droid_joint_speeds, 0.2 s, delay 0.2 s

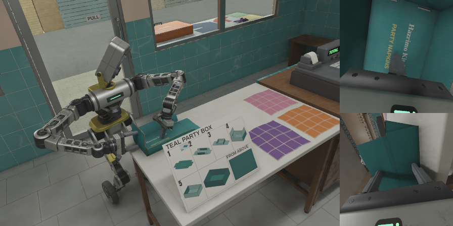R joints 91 61 -106 107 -1 35 -11, 446 -83 911, 13 98 -17, -2 -17 -99, 81. L joints 102 34 -100 92 113 -71 -45, 469 73 857, -4 -34 -94, -99 14 -1, 0. Torso joints 268. Base. Camera 1429 -540 1732, -69 49 -54, 63 77 -10

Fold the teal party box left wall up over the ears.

[0.05, -0.04, -0.02, 0.02, -0.03, -0.06, 0.07, 0.19, 0.00, 0.00, 0.00, 0.00, 0.00, 0.00, 0.00, 1.00, 0.000, 0.000, 0.000, 0.00]
